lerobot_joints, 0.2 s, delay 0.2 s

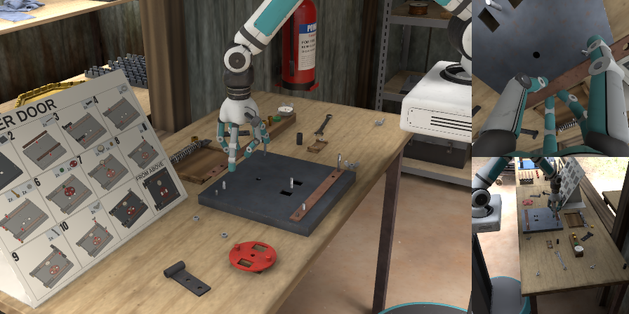R joints -28 42 98 0 39 27, 553 264 94, 1 1 -100, 100 2 1, 23, tips 0 -20 147, 90 -29 145, 12 15 146, -12 15 147, -92 -29 145. Torso joints 788. Base. Camera -122 1347 704, 48 -76 -44, -85 -52 -3
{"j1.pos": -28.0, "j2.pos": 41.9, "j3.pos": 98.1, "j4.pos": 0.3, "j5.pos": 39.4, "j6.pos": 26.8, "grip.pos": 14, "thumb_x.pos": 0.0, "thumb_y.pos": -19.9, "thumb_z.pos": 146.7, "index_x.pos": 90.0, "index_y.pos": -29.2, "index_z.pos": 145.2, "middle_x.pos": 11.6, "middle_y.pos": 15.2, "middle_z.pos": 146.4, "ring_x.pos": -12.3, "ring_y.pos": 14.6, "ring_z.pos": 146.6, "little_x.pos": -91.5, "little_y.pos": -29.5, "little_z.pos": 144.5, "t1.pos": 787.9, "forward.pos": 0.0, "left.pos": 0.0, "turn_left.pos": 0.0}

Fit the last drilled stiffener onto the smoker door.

{"j1.pos": -28.4, "j2.pos": 41.5, "j3.pos": 99.6, "j4.pos": -0.3, "j5.pos": 37.4, "j6.pos": 26.6, "grip.pos": 5, "thumb_x.pos": 0.0, "thumb_y.pos": 5.5, "thumb_z.pos": 130.0, "index_x.pos": 90.3, "index_y.pos": -29.3, "index_z.pos": 144.8, "middle_x.pos": 10.9, "middle_y.pos": -1.2, "middle_z.pos": 139.2, "ring_x.pos": -12.3, "ring_y.pos": -2.5, "ring_z.pos": 138.6, "little_x.pos": -91.2, "little_y.pos": -29.3, "little_z.pos": 144.7, "t1.pos": 788.0, "forward.pos": 0.0, "left.pos": 0.2, "turn_left.pos": 0.0}
